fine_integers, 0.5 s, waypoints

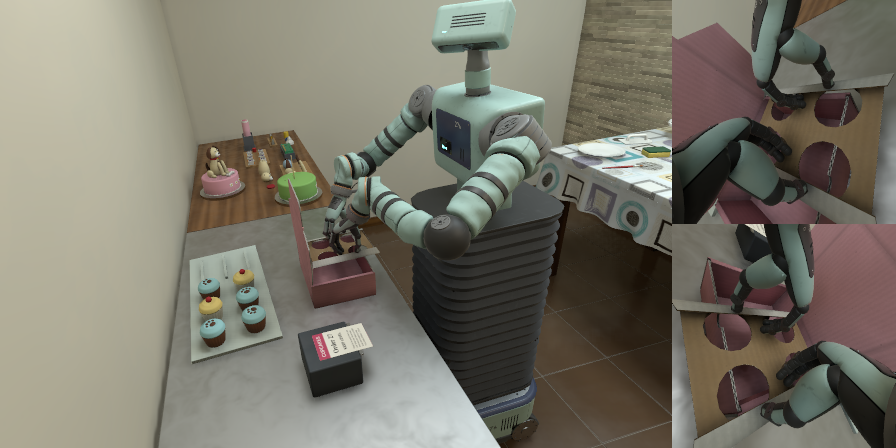R 423 -57 90, -10 -7 -99, 84 53 -12, 32, tips 12 18 104, 17 61 105, 4 62 105. L 421 42 89, -11 7 -99, -85 51 13, 33, tips 12 -16 104, 18 -61 105, 4 -63 105. Base. Camera 663 1025 713, -19 -86 -47, -96 26 -9
42321,-5664,8976,-14807,-27033,1708,3180,1245,1755,10447,1728,6144,10502,367,6246,10494,42123,4161,8879,15121,-26808,-1767,3306,1244,-1643,10412,1784,-6143,10475,355,-6275,10488,0,0,0

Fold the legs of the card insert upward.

42994,-7130,9432,-9381,-29289,2530,1827,1259,2306,10376,1767,5344,10502,367,5384,10503,42825,5638,9431,9744,-29195,-2492,2413,1234,-1987,10417,1801,-5631,10477,355,-5678,10488,-8,1,4
